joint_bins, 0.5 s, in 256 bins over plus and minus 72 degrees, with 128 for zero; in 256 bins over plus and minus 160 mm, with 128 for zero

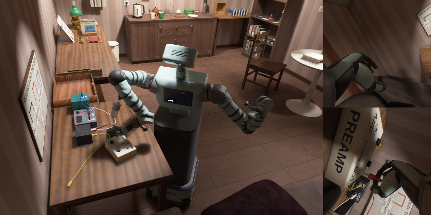R joints 130 44 -134 132 114 -129 145, 428 -297 103, -17 -87 -46, 98 -19 0, 1, tips 14 31 90, 16 50 91, 6 38 52. L joints 10 45 63 132 127 -99 37, 379 382 263, 47 -46 -76, -79 17 -59, 15, tips 14 -20 91, 14 -59 92, 5 -37 62. Torso joints 154. Base. Camera 1414 208 998, -81 -20 -55, -26 96 4

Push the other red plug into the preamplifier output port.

125 127 127 127 125 129 129 0 128 128 128 128 128 128 128 128 128 128 128 128 128 128 128 128 49 128 128 128 128 128 128 128 128 128 128 128 128 128
